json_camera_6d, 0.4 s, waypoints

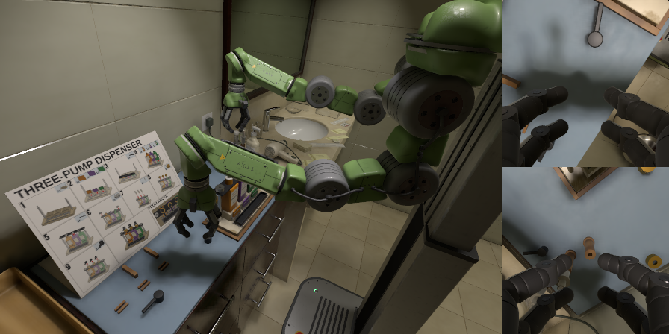R -66 -160 1029, -8 85 52, -88 18 -43, 24, tips 18 -20 146, 18 20 146, -18 20 146, -18 -20 146. L -144 170 691, -9 85 53, 100 10 0, 33, tips 19 24 146, 18 -24 147, -18 -25 146, -18 24 146. Base. Camera 650, 8 -85 -52
{"right": {"position": [-0.066, -0.160, 1.029], "rotation": [0.458, 0.495, -0.738, -0.885, 0.177, -0.431], "gripper": 0.024, "thumb": [0.018, -0.020, 0.146], "index": [0.018, 0.020, 0.146], "middle": [-0.018, 0.020, 0.146], "ring": [-0.018, -0.020, 0.146]}, "left": {"position": [-0.144, 0.170, 0.691], "rotation": [0.051, -0.523, 0.851, 0.995, 0.099, 0.002], "gripper": 0.033, "thumb": [0.019, 0.024, 0.146], "index": [0.018, -0.024, 0.147], "middle": [-0.018, -0.025, 0.146], "ring": [-0.018, 0.024, 0.146]}, "base": [0.000, 0.000, 0.000]}

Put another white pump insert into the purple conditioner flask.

{"right": {"position": [-0.070, -0.178, 1.108], "rotation": [0.643, 0.448, -0.621, -0.761, 0.284, -0.583], "gripper": 0.024, "thumb": [0.018, -0.020, 0.146], "index": [0.018, 0.020, 0.146], "middle": [-0.018, 0.019, 0.146], "ring": [-0.018, -0.020, 0.146]}, "left": {"position": [-0.144, 0.170, 0.691], "rotation": [0.050, -0.523, 0.851, 0.995, 0.099, 0.002], "gripper": 0.033, "thumb": [0.019, 0.025, 0.147], "index": [0.018, -0.025, 0.147], "middle": [-0.018, -0.025, 0.146], "ring": [-0.018, 0.024, 0.146]}, "base": [0.000, 0.000, 0.000]}
